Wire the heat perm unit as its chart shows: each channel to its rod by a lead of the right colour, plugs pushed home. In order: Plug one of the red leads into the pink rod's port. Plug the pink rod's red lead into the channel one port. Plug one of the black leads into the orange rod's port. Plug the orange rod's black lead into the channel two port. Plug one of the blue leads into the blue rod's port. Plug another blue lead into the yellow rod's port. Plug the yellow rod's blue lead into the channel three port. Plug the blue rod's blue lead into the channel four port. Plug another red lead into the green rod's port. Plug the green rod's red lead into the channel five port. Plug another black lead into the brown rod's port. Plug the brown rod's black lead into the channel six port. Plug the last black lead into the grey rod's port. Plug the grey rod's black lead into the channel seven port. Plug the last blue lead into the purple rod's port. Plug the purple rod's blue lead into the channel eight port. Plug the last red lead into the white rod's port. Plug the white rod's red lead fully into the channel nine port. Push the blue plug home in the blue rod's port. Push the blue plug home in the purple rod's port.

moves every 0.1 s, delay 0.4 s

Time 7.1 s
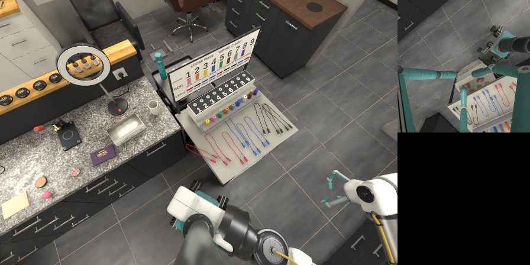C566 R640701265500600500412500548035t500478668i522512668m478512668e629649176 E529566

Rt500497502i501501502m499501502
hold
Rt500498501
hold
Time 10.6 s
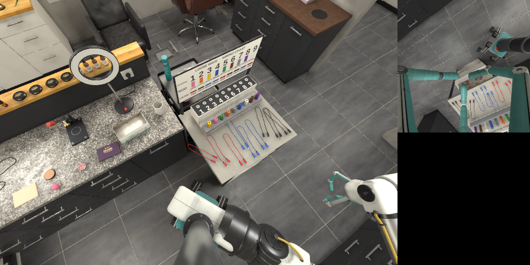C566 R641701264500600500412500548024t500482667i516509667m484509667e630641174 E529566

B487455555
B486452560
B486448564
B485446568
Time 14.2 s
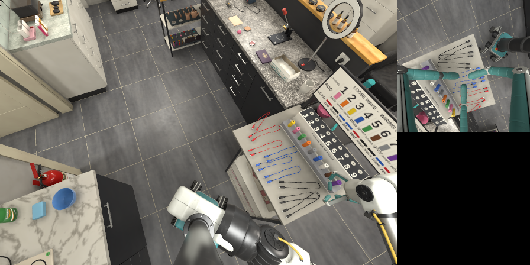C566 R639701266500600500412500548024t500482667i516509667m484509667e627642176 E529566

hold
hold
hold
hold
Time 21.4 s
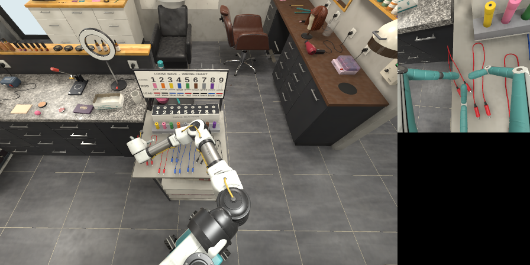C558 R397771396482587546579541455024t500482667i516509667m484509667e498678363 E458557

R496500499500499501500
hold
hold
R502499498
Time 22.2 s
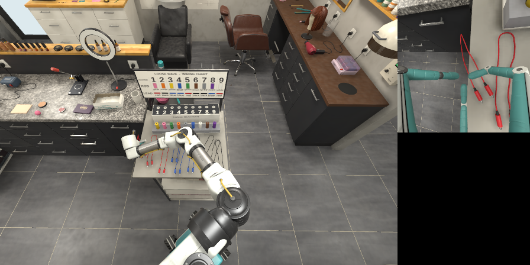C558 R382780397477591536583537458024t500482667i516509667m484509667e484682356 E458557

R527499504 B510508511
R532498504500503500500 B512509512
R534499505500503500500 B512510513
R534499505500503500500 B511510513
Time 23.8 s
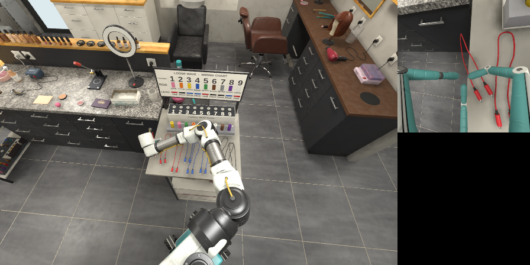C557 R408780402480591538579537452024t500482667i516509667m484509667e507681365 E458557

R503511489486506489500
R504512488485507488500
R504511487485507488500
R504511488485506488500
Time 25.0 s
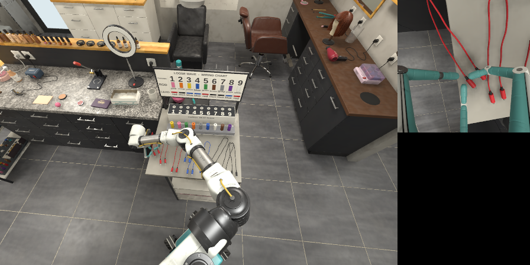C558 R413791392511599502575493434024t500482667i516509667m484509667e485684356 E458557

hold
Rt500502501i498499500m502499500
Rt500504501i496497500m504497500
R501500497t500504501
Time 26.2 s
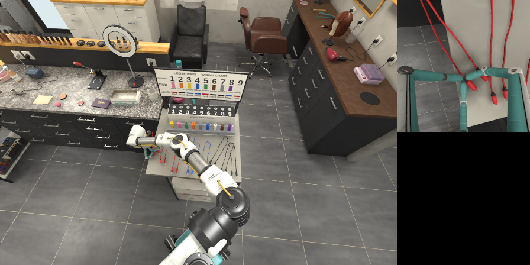C558 R414795391515599498573487433008t500491667i510505668m490505668e477688350 E458557

Rt500505500
Rt500501499i498499499m502499499
Rt500503497i494496497m506497497
Rt500505496i491495496m509495496
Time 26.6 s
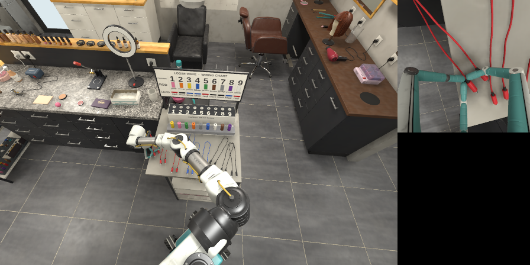C558 R414795391515599498573487433006t500497667i511507668m489506668e477688350 E458557

Rt500504497i493496497m506496497
Rt500503499i496497499m502498499
Rt500502499i497498499m501499499
R501498498501500501500m502499499
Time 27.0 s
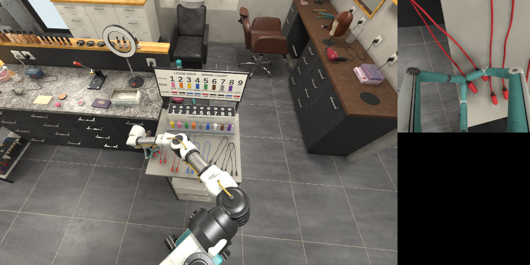C558 R414795391515599498573487433002t500499667i510506667m492505666e477688350 E458557

R501499498502500502500
R501499499503500503500
R501500499504500503500
R500500499505499504500t500503498i496497498
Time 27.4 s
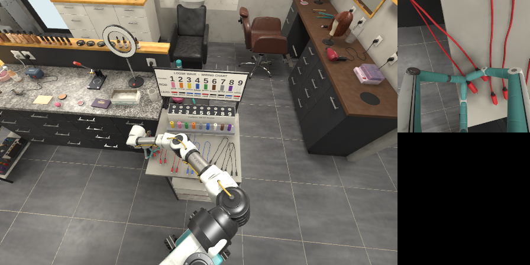C558 R414795391515599498573487433002t500499667i510506667m492504666e477688350 E458557

R500500498t500504498i495497498m504498498
R501500498502500502500i494497497
Rt500505497i493496497m505497497
Rm506496497
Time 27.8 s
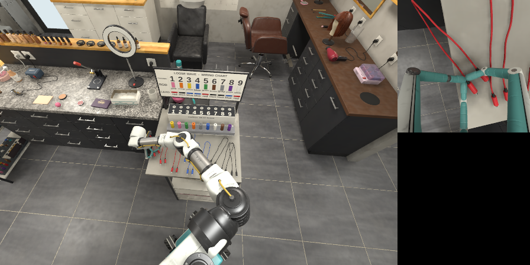C557 R413795391512599501573492432001t500499667i510506667m492505667e481687353 E458557

Rt500506496i492495496
hold
hold
Rt500505497i494496497m505497497
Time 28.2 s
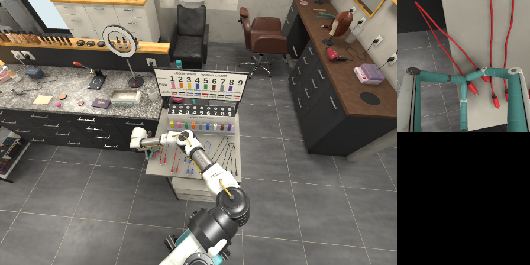C558 R413796391510599504574495433000t500499667i509505667m493504666e484687355 E458557

Ri493496497
Rt500506497i492495496m506497497
hold
hold
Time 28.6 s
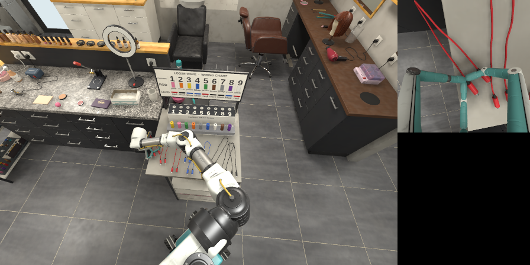C558 R413796391510599504574495433000t500499666i509506667m493504666e485687355 E458557

Rm506496497
hold
R500495498t500508495i490494494m508495495
R501484499501500500500t500512492i485491491m514492491e504489506
R504471501504501501500i484490490
R511461506509502502500t500509494i488492493m510494494
R519458509515504503500
R525458513519505504500
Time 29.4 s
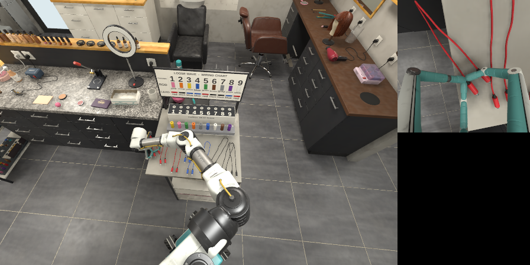C558 R413796391510599504574495433000t500500666i509506667m493504666e485687355 E458557

R526460514521506504500
R527461514522506505500
R527463515522506505500t500510494i488492493m511493493
R527464517522506505500t500511493i486491492m513492492
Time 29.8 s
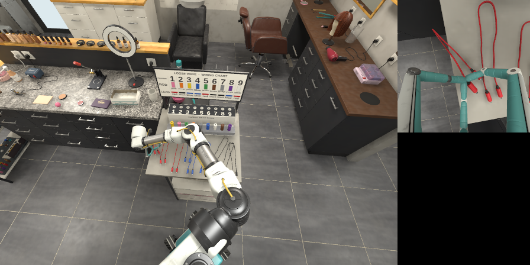C558 R417785394508599512572503431000t500500666i508505666m493504666e494679361 E458557

R527467520522506505500t500512492i484490490m514492491e531488507
R527470522522505506500t500513491m515492490
R527473525522505506500
R528476528522505507500t500512492i485490490m514492491
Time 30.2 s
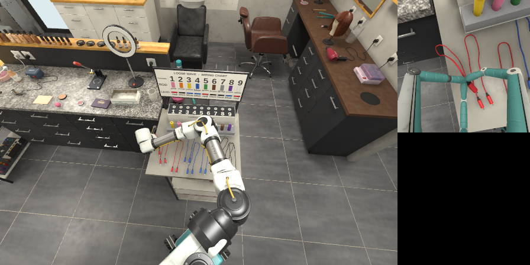C558 R425771401504593537567525430000t500500666i508505666m494504666e508673367 E458557

R528479530522505507500t500509495i489493494m510495495
R528481533522504507500
R528483534522504507500i489492493m510494494
R528483535523504508500m510494494
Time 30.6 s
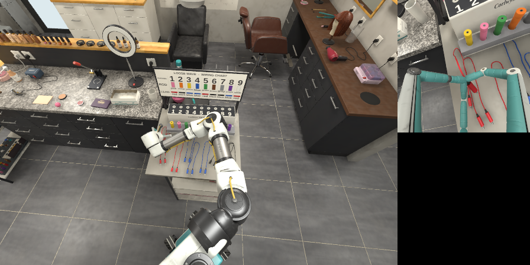C558 R434760410501581559560547435000t500501666i507505666m494503665e519669369 E458557

R527485537523504508500
R524489541522503508500
R520493544520502507500e509511497
R516500542516502506500e504510497
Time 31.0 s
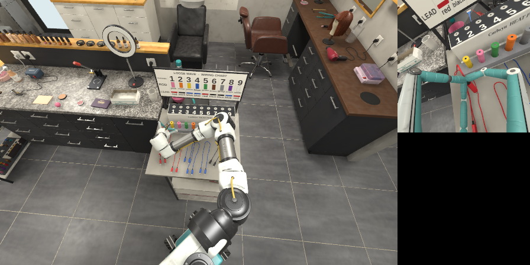C558 R443752423499563578551567446000t500501666i508506667m494503666e528671369 E458557

R513503535512501505500e500508498
R515505522t500506497i492495495m506497497
R516504511
R513501504
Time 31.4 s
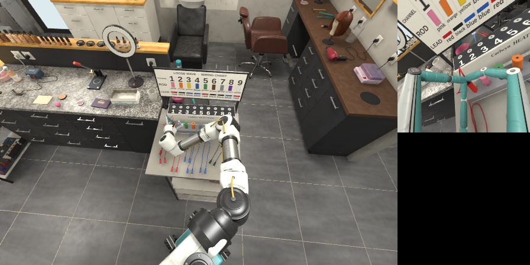C558 R452747438498541591542583463000t500501666i508506667m494503666e533674368 E458557

R506500500501500500500
hold
hold
R500498498
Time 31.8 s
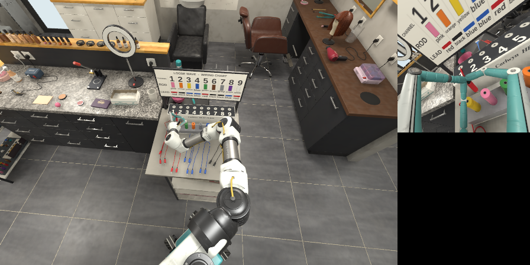C558 R457748448497532595539588472000t500501667i509506668m493504666e535677367 E458557

hold
hold
hold
R500498498
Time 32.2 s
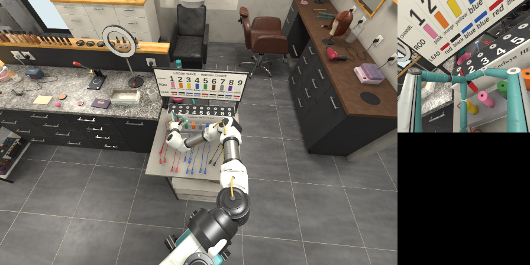C558 R458749449497531595538588473000t500501667i509506668m493504666e536677367 E458557

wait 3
R501500497
R502502495
R503503493
R503504493
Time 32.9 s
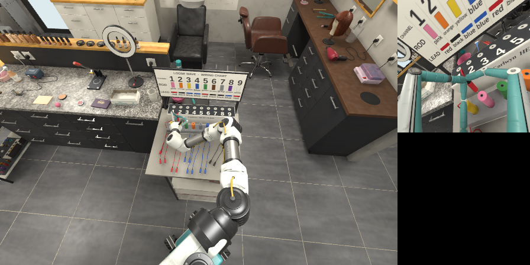C558 R458749448497531595538588472000t500501667i509506668m493504666e536677367 E458557

R502504496
R500505499
R498505501
R497506502
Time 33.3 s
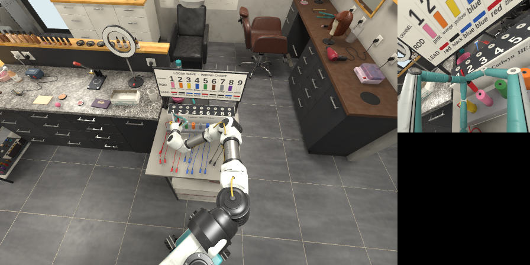C558 R459750447497531595538588473000t500501667i509506668m493504666e536677367 E458557

R498506502
R498506501
R499504498500500501500
R500503495t500506496i491494494m508496496
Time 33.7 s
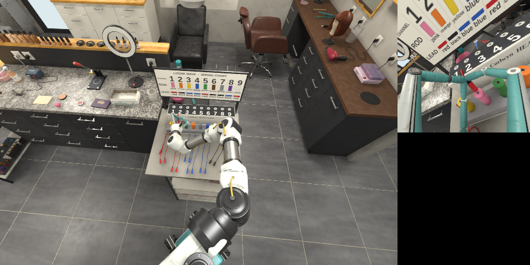C558 R459752447497531595539588473000t500501667i509506668m493504666e535678367 E458557

R501501493500500501500t500508495i489493493m510495495
R501501492500500501500t500510493i487493491m511494493
R501501492500500502500t500511492i485492490m513493492
R500503492t500512492i484491489m514492491
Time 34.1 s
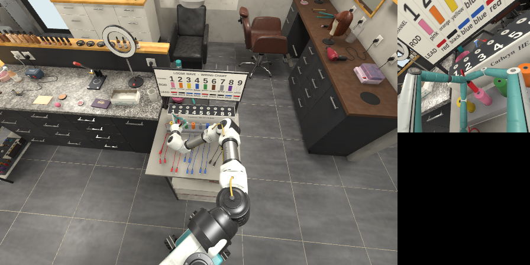C558 R458754448497531595538588473000t500500667i509505668m493504666e534680367 E458557

R501506494t500513491i483490488m516492490
R501509496
R501513498
R500516498
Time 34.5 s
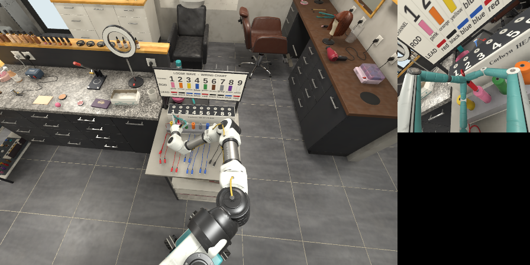C558 R458754447497531595536589472000t500500666i509505668m493503666e535680367 E458557

R500516497
R501515496
R501513496
R502512496
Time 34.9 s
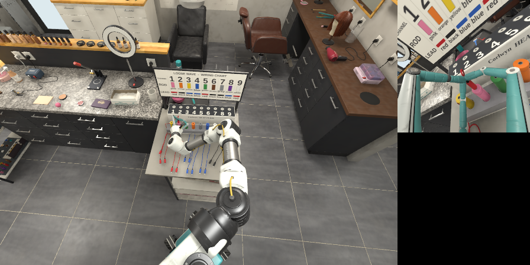C557 R458755447496530595536589473000t500499666i509503668m493501666e535681368 E458557

R501509498
R501506499i482493488
R501503500
R501501499
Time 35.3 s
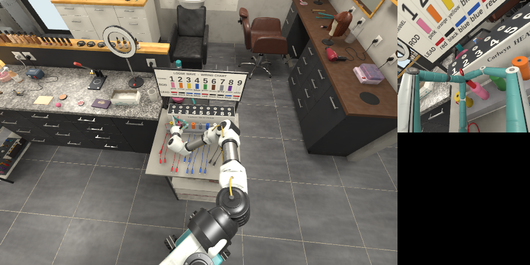C557 R458756447496530595535589473000t500498666i509502668m494501666e534682368 E458557

R501501499
hold
hold
R500502498
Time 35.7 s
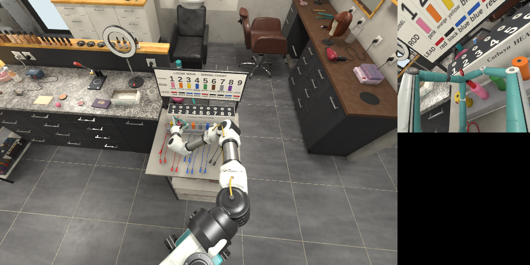C557 R459756447496531595536589472000t500498666i509503668m494501666e534682368 E458557

hold
Rm515494491
R500500498t500507495i488495492m510497494
R501499498t500493499i499501497m499503499
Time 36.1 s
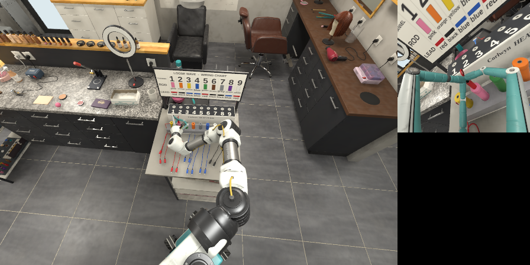C557 R459756447496531595536589472000t500499666i509503668m494501666e535681367 E458557

Rt500484501i506505499m492507501
R501498498t500482502i507507500m491507502
R500497495
R500497492t500497501i503502501
R500497489i500500501
R501496487t500501500e501497501
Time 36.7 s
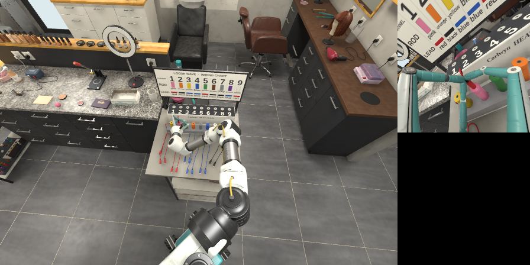C558 R459756446496531595536589472007t500492665i510505666m491505665e535681367 E458557

R501493484
R500490482
R495487477497499499500
R490487473494497497500
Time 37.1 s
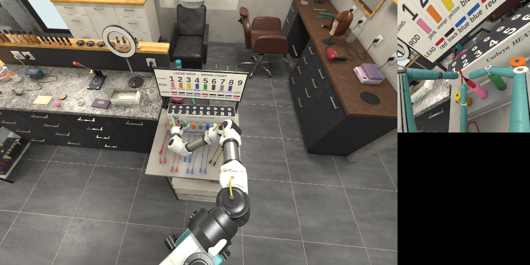C558 R459756444496531595536589472025t500481668i516510667m484509667e536681366 E458557

R481490471489494495500
R473494471485492493500
R468497473482491492500
R466499473481490491500
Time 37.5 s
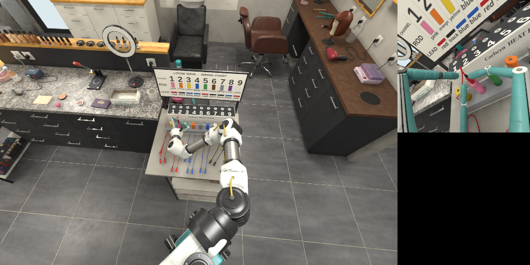C558 R459753438496532595536589472024t500481667i516509668m484509667e537679367 E458557

R466501473481489491500e486481505
R466503474481489491500e486483504
R465507475481489492500e483486503
R464513476480489492500e479490502
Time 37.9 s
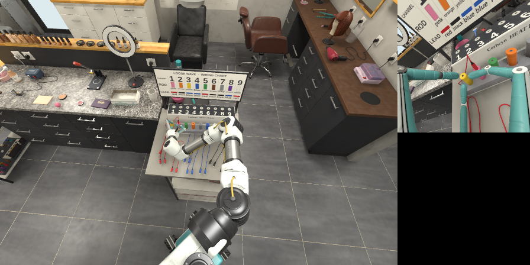C558 R451752429491546588545581462024t500481667i516509668m484509667e536675368 E458557

R463520478481488493500e477494501
R463528479481487494500e474498500
R462536481482486495500e469503499
R462541483482487496500e466507497
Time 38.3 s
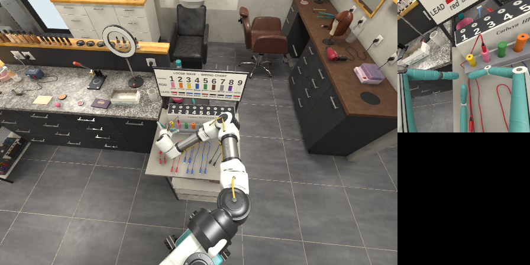C558 R439755420487566574558566452024t500481667i516509668m484509667e531670369 E458557

R465541486484487496500e466512495
R470537488486489497500e469512494
R480524491
R490511494496496500500
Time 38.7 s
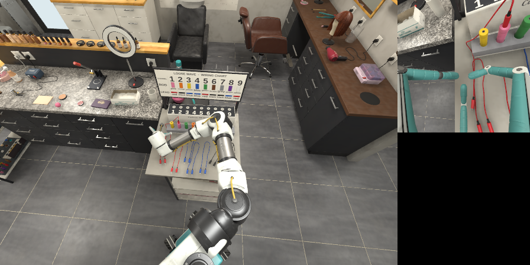C558 R426766411483581556570549449024t500481667i516509668m484509667e522669369 E458557

hold
hold
hold
R500499499
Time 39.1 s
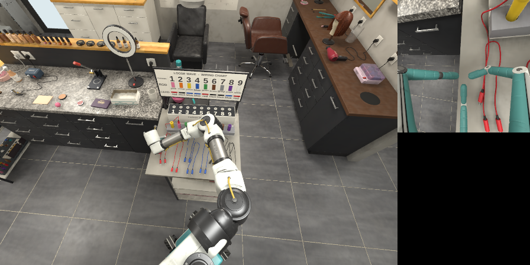C558 R416779406481590539579538451024t500481667i516509668m484509667e511672368 E458557

hold
R500500499
R500500499
hold
